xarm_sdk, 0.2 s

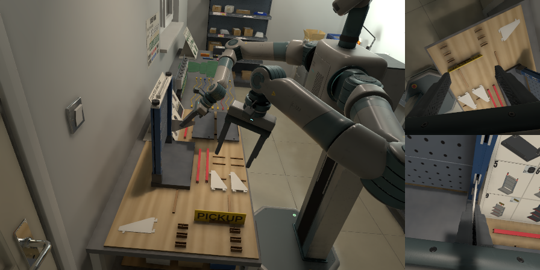R 678 -168 154, 64 1 -77, 1 -100 0, 2. L 460 398 383, 20 -5 -98, 95 -25 21, 90. Base. Camera 550 1064 861, 1 -85 -53, -100 -6 7
right.set_servo_cartesian([677.8, -167.6, 154.3, -179.8, -39.9, 0.7])
right.set_gripper_position(16)
left.set_servo_cartesian([459.7, 397.5, 382.6, 168.0, 0.1, 75.1])
left.set_gripper_position(598)
base.move(0.0, 0.0, 0.0)

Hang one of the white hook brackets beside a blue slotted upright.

right.set_servo_cartesian([678.4, -167.6, 154.4, -179.9, -39.9, 0.8])
right.set_gripper_position(162)
left.set_servo_cartesian([459.5, 397.6, 382.7, 168.0, 0.1, 75.1])
base.move(0.1, 0.0, 0.0)
